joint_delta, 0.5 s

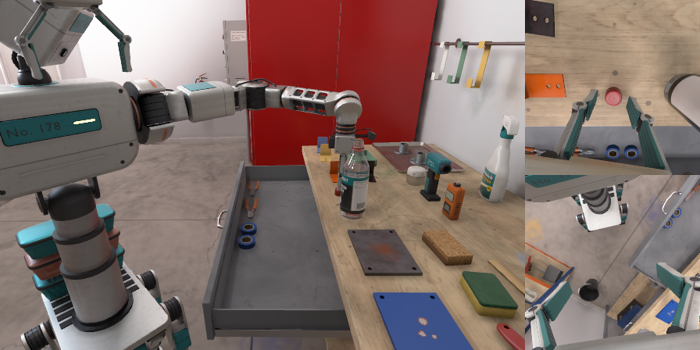R joints 143 2 -86 74 -90 134 -147, 340 44 607, 0 0 -100, 0 100 0, 144. L joints 104 77 -108 66 -118 105 -11, 489 732 201, 0 0 -100, 54 -84 0, 56. Torso joints 297. Camera 1025 -132 650, -68 62 -39, 68 73 -3

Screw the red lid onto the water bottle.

L478500503500516472513500
